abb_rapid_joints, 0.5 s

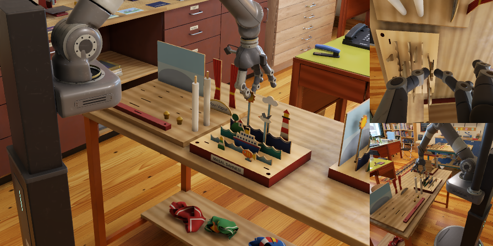R joints -4 39 -13 99 6 44 -47, 653 -59 200, 10 2 -99, 95 28 11, 9, tips 0 -16 175, 30 104 172, 0 16 178, -30 100 174. Torso joints 873. Base. Camera -412 -1423 917, 45 77 -44, 86 -50 0
MoveAbsJ [-3.6,39.3,-13.4,98.7,5.5,44.4,-47.4], vmax, fine, tool0;
g_MoveTo 9.2;
Set_thumb [0.0,-16.5,175.1];
Set_index [30.3,103.8,172.1];
Set_middle [0.0,16.0,177.6];
Set_ring [-30.3,100.1,173.8];
Set_torso [873.2];
Set_base [0.0,0.0,0.0];

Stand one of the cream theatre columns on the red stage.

MoveAbsJ [-6.1,34.6,-15.4,98.8,2.8,50.0,-44.2], vmax, fine, tool0;
g_MoveTo 29.9;
Set_thumb [0.0,-29.3,175.9];
Set_index [30.3,123.6,157.8];
Set_middle [0.0,26.9,178.2];
Set_ring [-30.3,123.6,158.1];
Set_base [-0.1,0.0,0.0];
